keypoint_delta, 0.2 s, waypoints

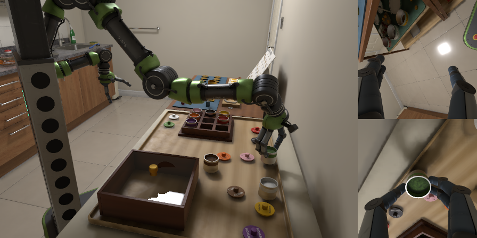R 318 444 761, 0 100 0, -86 0 -52, 42, tips 0 -29 145, 12 30 147, -12 29 146. L -350 453 1436, 47 82 32, -68 57 -46, 126, tips 0 75 145, 12 -74 147, -12 -74 147. Base. Camera 510, 0 40 92, 100 -1 0

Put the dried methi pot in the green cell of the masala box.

R457455570490499492515500506t500515496i500486497m500487497 L499500500501500501500499500 B500500500
